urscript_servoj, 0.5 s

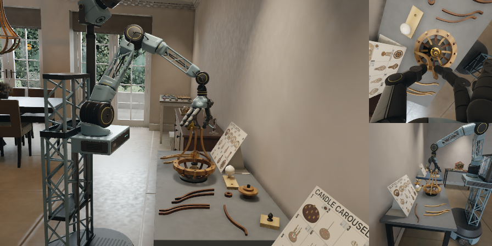R joints -70 30 -59 109 25 55 145, 612 225 326, 5 -8 -100, -81 -58 1, 15, tips 0 -20 176, 30 123 159, 0 18 178, -30 120 161. Torso joints 492. Base. Camera 655 -1475 674, -8 98 -20, 99 10 5
servoj([-1.2212, 0.5238, -1.0248, 1.9031, 0.4312, 0.9636, 2.5358])
rq_move(230)
set_thumb([0.000, -0.020, 0.176])
set_index([0.030, 0.123, 0.159])
set_middle([0.000, 0.018, 0.178])
set_ring([-0.030, 0.120, 0.161])
set_torso([0.492])
set_base([0.000, 0.000, 0.0000])

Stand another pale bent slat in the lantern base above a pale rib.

servoj([-1.2390, 0.4053, -0.9489, 1.8946, 0.3209, 0.9694, 2.2461])
rq_move(231)
set_index([0.030, 0.124, 0.158])
set_ring([-0.030, 0.125, 0.157])
set_base([0.000, 0.000, 0.0001])
